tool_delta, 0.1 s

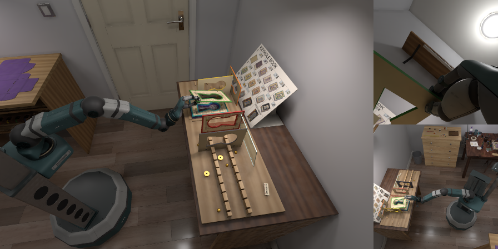R 47 667 709, 98 -4 22, -5 -100 4, 0, tips 14 40 124, 24 53 125, 6 56 126. Base. Camera 811, -1 77 63, 100 2 0

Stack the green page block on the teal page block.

R501475498499500500500t504519492i498490496m499488494 B500500500
